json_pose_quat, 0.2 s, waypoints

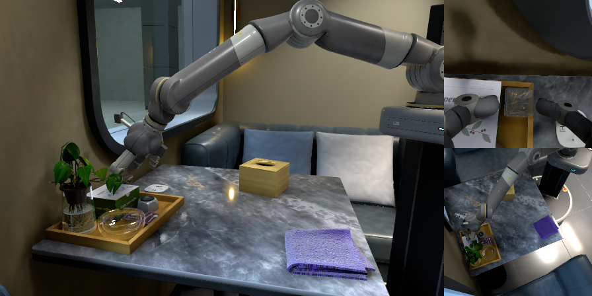R 809 -429 83, 34 -47 -82, -74 -67 7, 45, tips 0 -36 158, 30 121 160, 0 33 160, -30 120 161. Camera 1035 456 354, -52 -83 -21, -85 53 1
{"arm": {"position": [0.809, -0.429, 0.083], "rotation": [0.153, 0.875, -0.377, 0.262], "gripper": 0.045, "thumb": [0.000, -0.036, 0.158], "index": [0.030, 0.121, 0.160], "middle": [0.000, 0.033, 0.160], "ring": [-0.030, 0.120, 0.161]}}

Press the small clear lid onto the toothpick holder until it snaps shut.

{"arm": {"position": [0.809, -0.429, 0.082], "gripper": 0.048, "thumb": [0.000, -0.038, 0.158], "index": [0.030, 0.124, 0.157], "middle": [0.000, 0.034, 0.160], "ring": [-0.030, 0.124, 0.157]}}
